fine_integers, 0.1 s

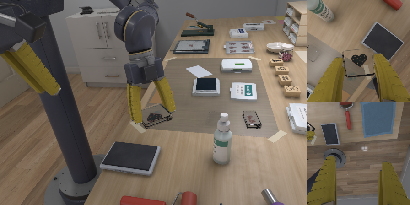R 652 -405 264, 0 0 -100, 19 -98 0, 110. L 670 -92 78, 20 -12 -97, -49 -87 0, 80. Camera 1021 -518 447, -54 67 -51, 81 58 -10
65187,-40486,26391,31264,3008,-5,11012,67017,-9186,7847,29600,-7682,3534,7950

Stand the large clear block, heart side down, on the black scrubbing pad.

65184,-40493,26387,31272,3010,4,11014,66647,-14680,7800,28913,-9571,3521,7098
